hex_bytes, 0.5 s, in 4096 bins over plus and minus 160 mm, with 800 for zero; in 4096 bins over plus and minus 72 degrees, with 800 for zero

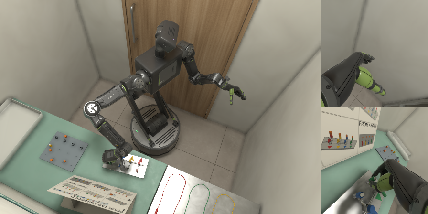R -275 1480 447, -8 100 2, -99 -7 -9, 2, tips 16 34 124, 17 57 125, 7 45 63, -10 43 56, -22 42 51. L 578 1359 851, 34 49 -80, -90 -9 -43, 96, tips 15 12 123, 21 -106 124, 4 -106 125, -13 -107 122, -28 -104 102. Base. Camera 1542, 3 86 50, 100 -3 0

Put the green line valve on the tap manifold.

7F97F27FD8017DD98EFFF800800800800800800800800800800800800800800800802805805800800800000800800800800800800800800800800800800800800800800800800
